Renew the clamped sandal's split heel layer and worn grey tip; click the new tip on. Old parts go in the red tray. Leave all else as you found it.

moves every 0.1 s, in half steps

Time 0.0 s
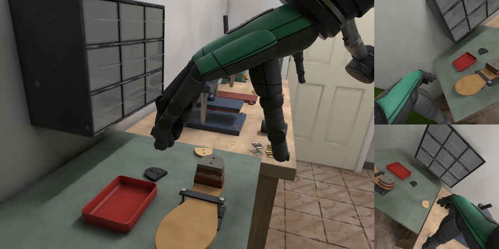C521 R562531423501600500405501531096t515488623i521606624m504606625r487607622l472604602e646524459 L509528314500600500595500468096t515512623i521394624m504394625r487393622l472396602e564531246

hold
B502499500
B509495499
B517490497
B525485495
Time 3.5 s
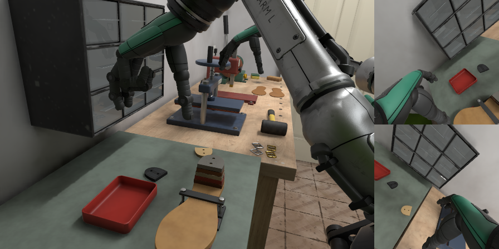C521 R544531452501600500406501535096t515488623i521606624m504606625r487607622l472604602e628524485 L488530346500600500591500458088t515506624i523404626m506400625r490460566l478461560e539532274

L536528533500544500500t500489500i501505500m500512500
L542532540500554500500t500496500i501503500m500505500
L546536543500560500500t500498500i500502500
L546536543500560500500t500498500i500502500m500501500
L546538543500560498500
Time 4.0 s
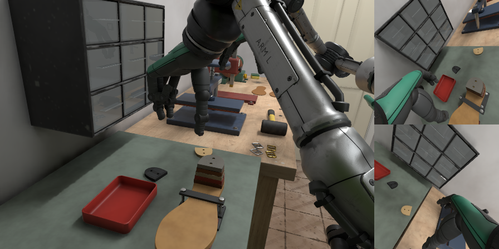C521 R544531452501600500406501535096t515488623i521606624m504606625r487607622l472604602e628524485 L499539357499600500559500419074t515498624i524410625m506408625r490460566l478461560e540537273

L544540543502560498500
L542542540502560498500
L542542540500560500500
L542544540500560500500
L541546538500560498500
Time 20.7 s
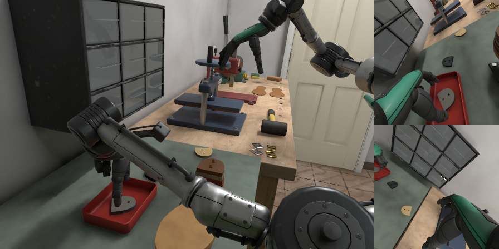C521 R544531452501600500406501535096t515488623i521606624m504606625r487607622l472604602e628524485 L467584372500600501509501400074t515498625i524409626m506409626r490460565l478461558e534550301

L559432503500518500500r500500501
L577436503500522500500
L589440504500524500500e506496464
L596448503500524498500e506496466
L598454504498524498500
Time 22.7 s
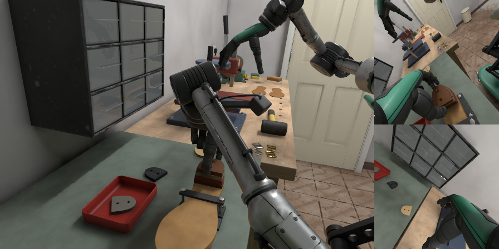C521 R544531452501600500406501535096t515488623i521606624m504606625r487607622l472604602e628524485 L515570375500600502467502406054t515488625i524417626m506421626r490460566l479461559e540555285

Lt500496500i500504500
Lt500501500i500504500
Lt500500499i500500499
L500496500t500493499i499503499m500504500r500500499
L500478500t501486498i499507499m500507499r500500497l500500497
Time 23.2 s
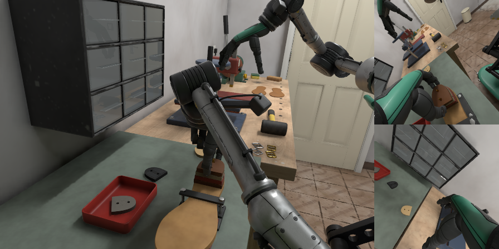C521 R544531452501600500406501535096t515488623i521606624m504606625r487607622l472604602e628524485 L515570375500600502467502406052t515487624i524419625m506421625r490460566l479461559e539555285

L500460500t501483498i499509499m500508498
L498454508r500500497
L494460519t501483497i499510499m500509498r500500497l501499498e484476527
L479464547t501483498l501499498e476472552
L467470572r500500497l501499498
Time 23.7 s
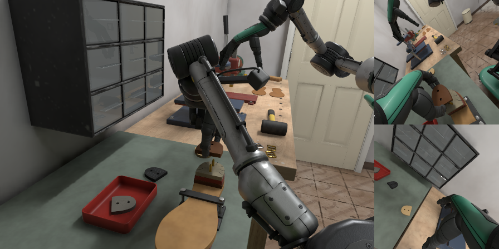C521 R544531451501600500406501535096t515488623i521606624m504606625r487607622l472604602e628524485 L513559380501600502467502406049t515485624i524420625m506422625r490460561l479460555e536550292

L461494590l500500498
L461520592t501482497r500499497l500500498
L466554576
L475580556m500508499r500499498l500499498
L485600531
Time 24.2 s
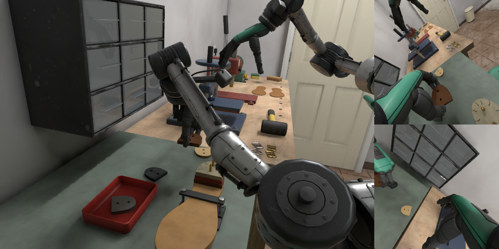C521 R544531452501600500406501535096t515488623i521606624m504606625r487607622l472604602e628524485 L504568400501600501466501406049t515485624i524421625m506422625r490459558l479459552e533549312

L493610515
L497604505502500500500r500499499
L500592502t501487499i500507500m500506499
L502570500t500495500i500502500m500502500e510522494
L502548498t500501500i500499500m500499500r500501501
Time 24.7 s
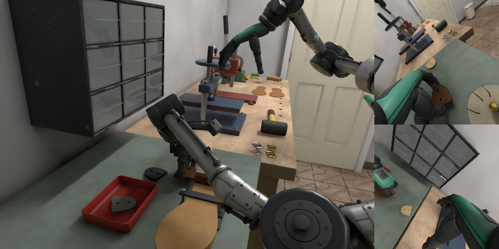C521 R544531452501600500406501535096t515488623i521606624m504606625r487607622l472604602e628524485 L503593402501600501466502406050t515486624i524420625m506422625r490458556l478459551e537559312

L500522498t500501500m500499500
Lt500501500i500498500m500498500
L498498500500500500500t500502500i500498500m500498500
L500498500t500506500i500495500m500494500r500500501l500501501
Lt500510500i500490500m500489500r500500504l501502503
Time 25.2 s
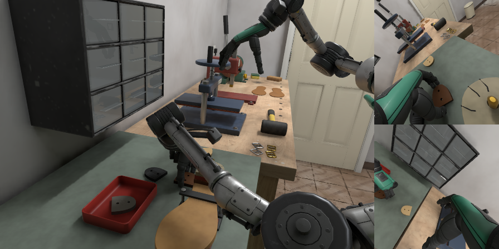C521 R544531452501600500406501535096t515488623i521606624m504606625r487607622l472604602e628524485 L503596402501600501466502406058t514490624i524416625m506418625r490459557l478459551e537559311

Li500492500r500501503l500502505
L500500500r499499505
Lr499500504l500500502
L500496500t501502500i500499500m500498500l501500502
L500478500r500500502
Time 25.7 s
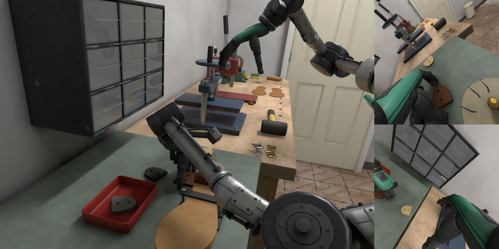C521 R544531452501600500406501535096t515488623i521606624m504606625r487607622l472604602e628524485 L503596402501600501466502406075t515498624i524408625m506408625r490459564l478461557e537559311

L500454500m500499500r500500502l500500502
L500428498l500500502
L503408495
L507398485
L513400472
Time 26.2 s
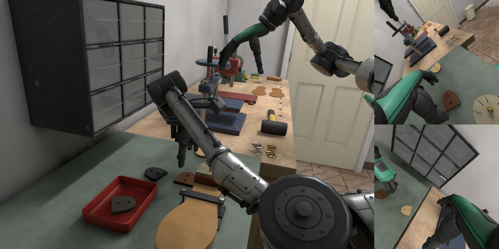C521 R544531452501600500406501535096t515488623i521606624m504606625r487607622l472604602e628524485 L503576401501600502466502406077t515499624i524408625m506407626r490459566l478461559e534553311

L521412453
L529426435
L535452418e503492425
L539478410498500500500
L537504420
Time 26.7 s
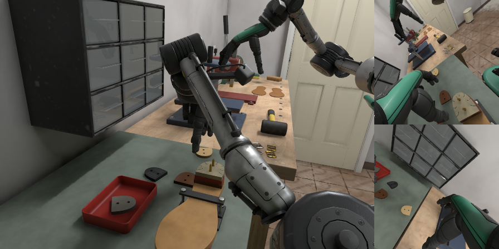C521 R544531452501600500406501535096t515488623i521606624m504606625r487607622l472604602e628524485 L511560384500600502467502406077t515499624i524408625m506407626r490459566l478461559e535549295

L528518439
L516534465
L507542487t500497500i500503500m500503500
L502546498t500495500i500505500m500505500
L500542502i500505500m500505500
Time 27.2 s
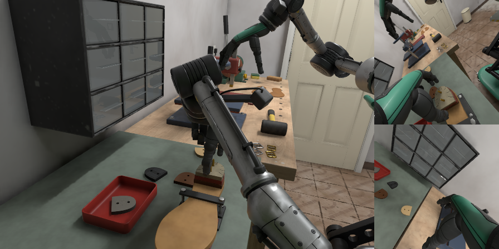C521 R544531452501600500406501535096t515488623i521606624m504606625r487607622l472604602e628524485 L515568375500600501467501406071t515497624i524411625m506410626r490459566l478461559e539554285

L500526500t500495500i500505500m500505500
Lt500496500i500505500m500505500
Lt500496500i500505500m500505500
L500500500t500496500i500505500m500505500
Lt500496500i500505500m500505500
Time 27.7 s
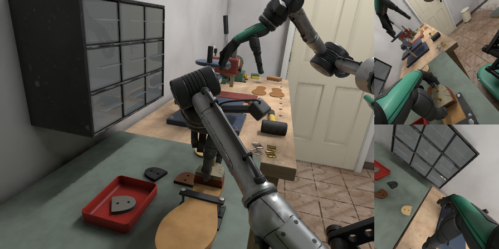C521 R544531452501600500406501535096t515488623i521606624m504606625r487607622l472604602e628524485 L515572375500600501466501406058t515490624i524418625m506418626r490459566l478461559e540555285

Lt500496500i499500500m500505500
Lt500496500m500502500
Li500503500m500502499
Lt500491499i500507499m500505498r500500498l501500498
Lt500484498i500510499m500509498r500500497
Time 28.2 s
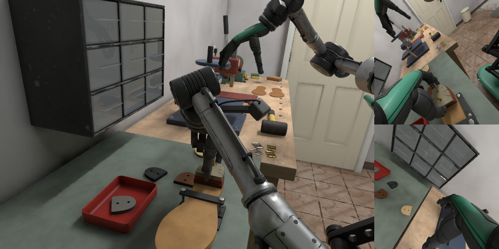C521 R544531452501600500406501535096t515488623i521606624m504606625r487607622l472604602e628524485 L515572375501600501466501406052t515487624i524419625m506420625r490459565l479461558e540555285

L500496500t500484498i499510499l501499497
L500480498t501483498i499511499m500510498r500500497
L500460498r500500497l501500498
L498450500l500500498
L492450498500498500500r500500497l500500498
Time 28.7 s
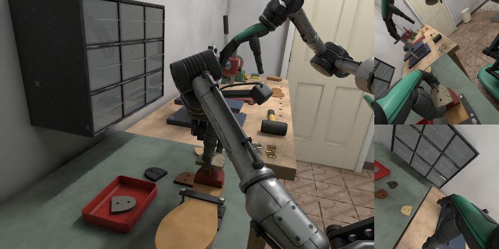C521 R544531452501600500406501535096t515488623i521606624m504606625r487607622l472604602e628524485 L515564375500600501467501406051t515487624i524420625m506421625r490460561l479460555e538553286

L468462497500492500500
L441476497500486500500t501482497r500499497l500499498
L415492495500480500500
L399504495500478500500
L393516494500476500500t502482498r500499498l500499499
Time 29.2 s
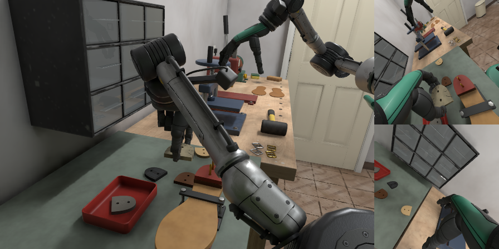C521 R544531452501600500406501535096t515488623i521606624m504606625r487607622l472604602e628524485 L495561374501600501482502402051t515487624i524421625m506421625r490459557l478459552e535549291

L395524494500476500500
L399538495502476502500e492486527
L404550497502476502500
L419564496500476502500
L437574498500478502500
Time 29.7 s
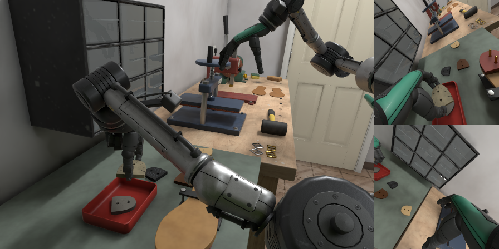C521 R544531452501600500406501535096t515488623i521606624m504606625r487607622l472604602e628524485 L471574372501600501503501400051t515487624i524421625m506422625r490458556l478458551e533546300

L461568499500482502500
L482550500500488502500
L494530499502492502500
L498518500
L500508500500498502500
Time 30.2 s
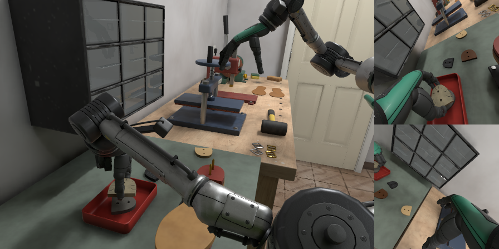C521 R544531452501600500406501535096t515488623i521606624m504606625r487607622l472604602e628524485 L467584372500600502512502401051t515487624i524421625m506422625r490458556l478458551e534550301

hold
hold
hold
L500516498
L500532500t501486498i499507499m500506499r500499500
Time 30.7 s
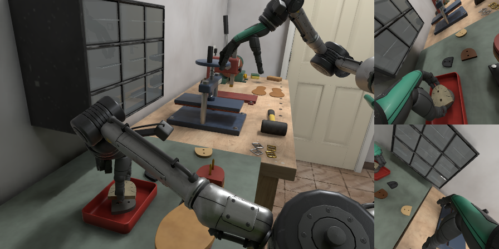C521 R544531452501600500406501535096t515488623i521606624m504606625r487607622l472604602e628524485 L467586372500600501512501401051t515487624i524421625m506422625r490458556l478458551e534551301

L500540500t500495500i500502500m500502500
L500536500t500501500i500499500m500499500r500501500
L500524500t500501500i500499500m500499500r500501500
Lt500501500i500498500m500498500
Lt500502500i500498500m500498500
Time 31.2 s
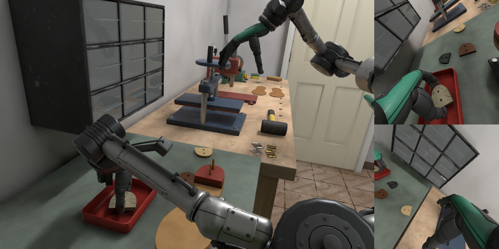C521 R544531452501600500406501535096t515488623i521606624m504606625r487607622l472604602e628524485 L467593372500600501512501401056t515490624i524418625m506419625r490458556l478458551e535554301

Lt500505500i500495500m500494500r500500501l500501501
Lt500510500i500490500m500489500r500502503l500501504
Lt500508500i500491500m500490500r500501506l500501503
Lr500501504l501502503
Lt500501500r500500503l501502503
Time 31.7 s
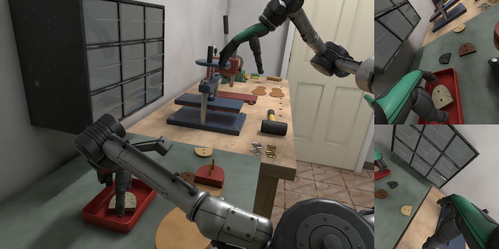C521 R544531452501600500406501535096t515488623i521606624m504606625r487607622l472604602e628524485 L467592372500600501512501401076t515499625i524408625m506408625r490460562l478461556e535554301

L502496498r500500502l501501503
L502478498r500500502
L502462500r500500502l500500502
L506458508r500500502
L516468520
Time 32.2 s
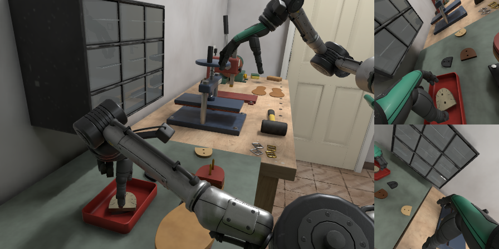C521 R544531452501600500406501535096t515488623i521606624m504606625r487607622l472604602e628524485 L468585373500600501512501401077t515499625i524408625m506408625r490460565l478462559e535552301

L533482542500502500500r500500501
L549490564500504500500e499504512
L562496580500506500500e500506518
L566496587500506500500e500508527
L568498587500506500500e501510533
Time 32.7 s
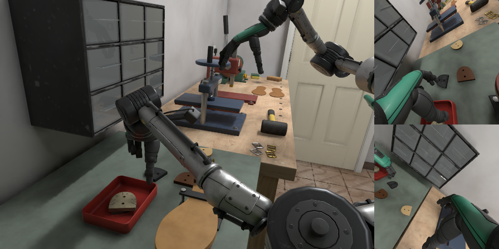C521 R544531452501600500406501535096t515488623i521606624m504606625r487607622l472604602e628524485 L482584392500600501508501400077t515499625i524408625m506408625r490460566l478462559e535553305

L567500585500504500500e502508537
L566500587502504500500e503506542
L566502587502506500500
L566504587500506500500
L566504587500506500500
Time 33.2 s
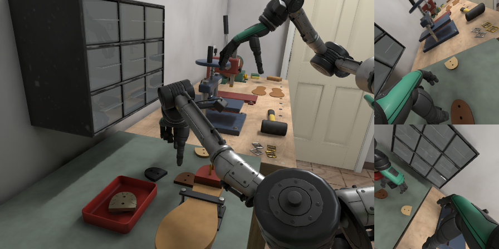C521 R544531452501600500406501535096t515488623i521606624m504606625r487607622l472604602e628524485 L500584415500600501503501400077t515499625i524408625m506408625r490460566l478462559e535555317

L566506587
L567508585500504500500
L563510582500506500500
L558512577
L546514560502504500500
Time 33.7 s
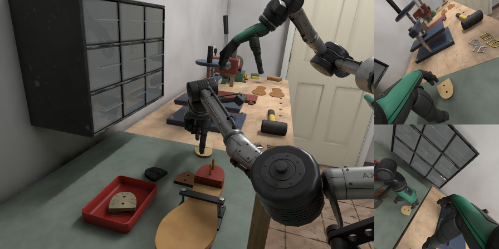C521 R544531452501600500406501535096t515488623i521606624m504606625r487607622l472604602e628524485 L516587437500600501499501400077t515499625i524408625m506408625r490460566l478461559e539555333

L532514538
L516512520
L506508508
L502504502
hold
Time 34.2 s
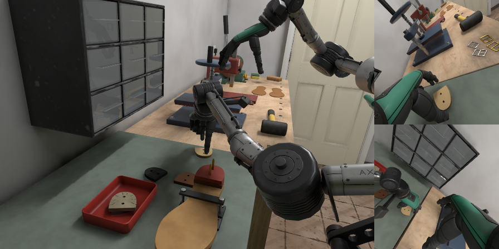C521 R544531452501600500406501535096t515488623i521606624m504606625r487607622l472604602e628524485 L519590441500600501498501400077t515499625i524408625m506408625r490460566l478461559e542555337

hold
hold
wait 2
L496512499
L492524500t500498500i499503500m500503500
L494530501t500496500i499505500m500505500
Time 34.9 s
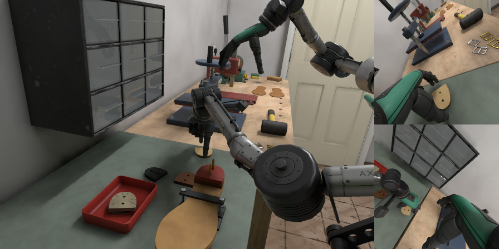C521 R544531452501600500406501535096t515488623i521606624m504606625r487607622l472604602e628524485 L518593441500600502498502400074t515498625i524409625m506409625r490460566l478461559e542556338

L496528499t500496500i500505500m500505500e500506498
L500518500t500496500i500505500m500505500
Lt500496500i500505500m500505500
L500500500t500496500i500505500m500505500
L500500498t500496500i500505500m500505500
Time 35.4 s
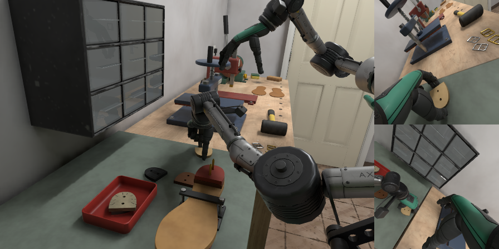C521 R544531452501600500406501535096t515488623i521606624m504606625r487607622l472604602e628524485 L518596441500600502498502400060t515492625i524418625m506417625r490460566l478461559e542557337

Lt500496500i500505500m500505500
Lt500496500i500505500m500505500
Lt500501500i500501500m500505500
Lt500496500i500501500m500502500
Lt500488499i500504499m500503498r500499498l501499498
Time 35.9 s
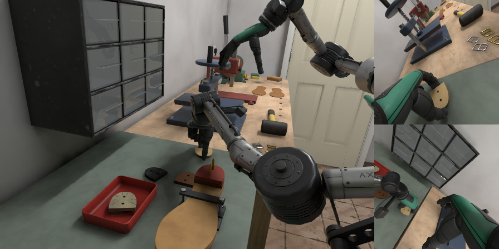C521 R544531452501600500406501535096t515488623i521606624m504606625r487607622l472604602e628524485 L518596441500600501498501400055t515491625i524421625m506422626r490460566l478461559e542557337

Lt501480498i499508499m500506498r500500497
L500496500m500507498l501499497
L500482498500492500500t501481498i499510499m500510498r500500497
L499466494500482500500t501482498r500500497l500500498
L500456482500464500500r500500497l500500498
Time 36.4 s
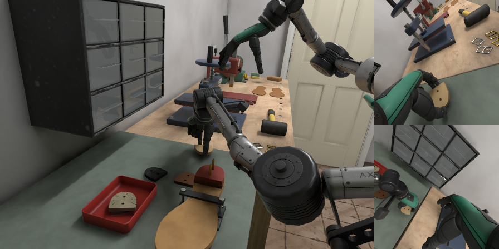C521 R544531452501600500406501535096t515488623i521606624m504606625r487607622l472604602e628524485 L518591440500600501507501400052t515489624i523422625m506422625r491460561l479460555e541557336

L499452469500450500500r500500497l500500498
L499454459500442500500
L498458456500440500500r499499497l500499498
L498462454500440500500
L498462454500440500500
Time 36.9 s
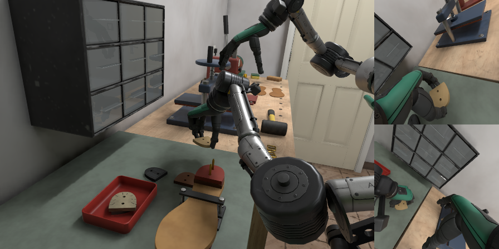C521 R544531452501600500406501535096t515488623i521606624m504606625r487607622l472604602e628524485 L517580429499600502556502417052t515489624i524422625m506422625r490459557l479459552e538556327

L497464452500438500500r500499499l500499499e491488486
L499466451498440500500
L497468448498440500500
L497466448498440500500r500498499
L499468449498440500500e493476503
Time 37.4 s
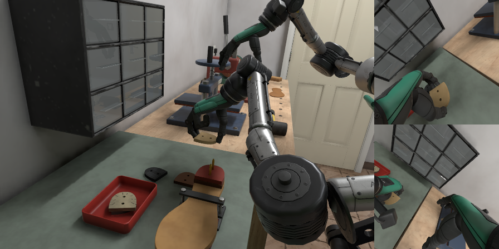C521 R544531452501600500406501535096t515488623i521606624m504606625r487607622l472604602e628524485 L517572416498600501591502459052t515489624i524422625m506422625r490457556l478458551e536554324

L499470449498440498500e489466502
L497472448498440500500e487460501
L497472448498440500500e487450501
L499472449498440500500e481418492
L500474447498440498500e481382483
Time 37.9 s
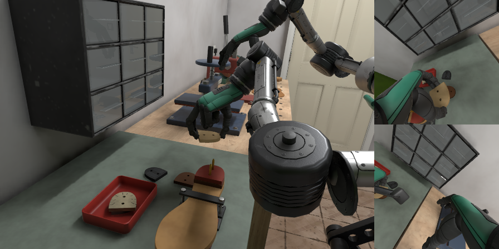C521 R544531452501600500406501535096t515488623i521606624m504606625r487607622l472604602e628524485 L516564402498600501599502512052t515489624i524422625m506422625r490457556l478458551e533541323

L498476444497440497500e489370483
L495474441497440497500e502376484
L497478442498440500500e510392490
L497480442498440500500e515406489
L497484440498440498500e519420490
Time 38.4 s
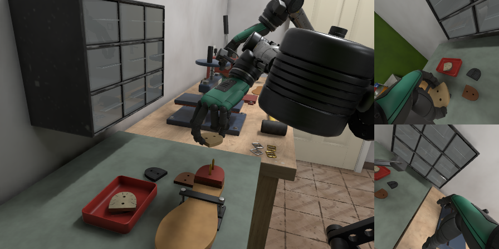C521 R544531452501600500406501535096t515488623i521606624m504606625r487607622l472604602e628524485 L515559387498600499579502561052t515489624i524422625m506422625r490457556l478458551e533512319

L497484440498438498500e519434490
L497496442498440498500e518446492
L498506446498444498500e518454494
L498514463498454498500e516464502
L501518478498466498500e512476509
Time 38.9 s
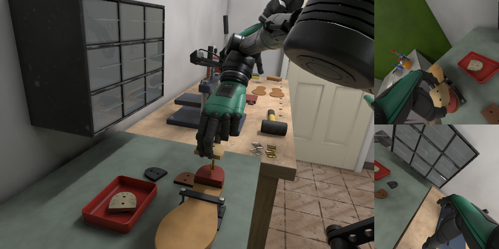C521 R544531452501600500406501535096t515488623i521606624m504606625r487607622l472604602e628524485 L515560374499600498541502591052t515489624i524422625m506422625r490457556l478458551e538498316

L500514492500478498500e508486510
L500508498500488500500e506490510
hold
hold
L500500500500500500500
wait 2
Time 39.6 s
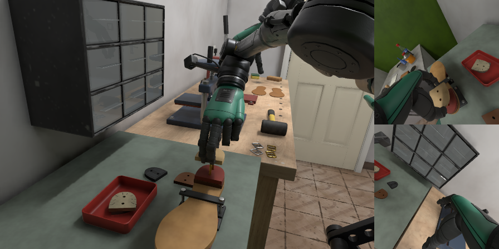C521 R544531452501600500406501535096t515488623i521606624m504606625r487607622l472604602e628524485 L515562374499600498534502594052t515489624i524422625m506422625r490457556l478458551e539496318

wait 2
L503506503
L505512505e504494509
L505516503e506492512
L503514503e508488510
L502516500e506492508
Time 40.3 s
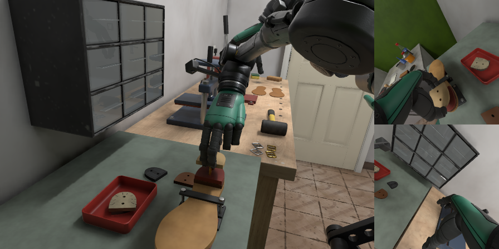C521 R544531452501600500406501535096t515488623i521606624m504606625r487607622l472604602e628524485 L516565375499600498534502594052t515489624i524422625m506422625r490457556l478458551e540495320

L500512500e505494507
L500508498e503494503
Le502496500
hold
hold
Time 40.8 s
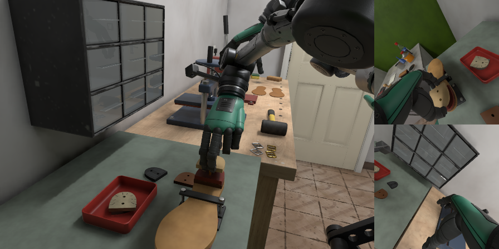C521 R544531452501600500406501535096t515488623i521606624m504606625r487607622l472604602e628524485 L516567375499600498534502594052t515489624i524422625m506422625r490457556l478458551e540494321

L500508500
L500518500t501486499i500507499m499506499
L502524500t500495500i500502500m500502500
L502520500t500501500i500499500m500499500
L500512500t500501500i500499500
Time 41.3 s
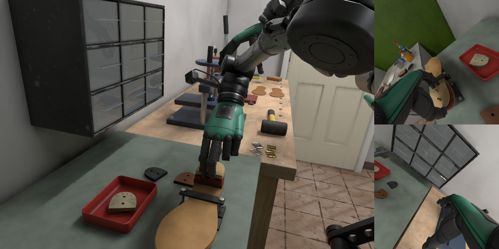C521 R544531452501600500406501535096t515488623i521606624m504606625r487607622l472604602e628524485 L516571375499600498534502594055t515491625i524421625m506421625r490457556l478458551e540496322

Lt500501500i500498500m500498500
Lt500502500i500498500m500498500
Lt500505500i500493500m500493500r500501501l500501501
Lt500509500i500488500m500488500r500501502l500502504
Lt500506500r500502506l500501503
